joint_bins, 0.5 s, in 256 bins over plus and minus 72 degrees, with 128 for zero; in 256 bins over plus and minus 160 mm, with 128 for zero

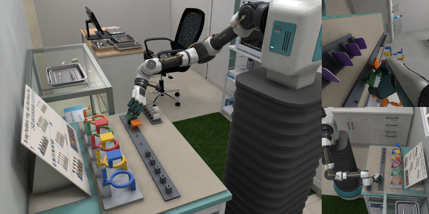R joints -1 51 90 92 -52 -109, 467 -425 57, 63 -9 -77, 16 99 2, 20, tips 15 21 124, 15 69 126, 7 44 66, -9 40 58, -21 39 53. Torso joints 448. Base. Camera 916 563 686, -46 -75 -48, -85 53 -1

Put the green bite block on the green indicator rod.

133 126 126 123 119 134 14 128 128 128 128 128 128 128 129 126 127 129 126 128 129 127 128 128 128 128
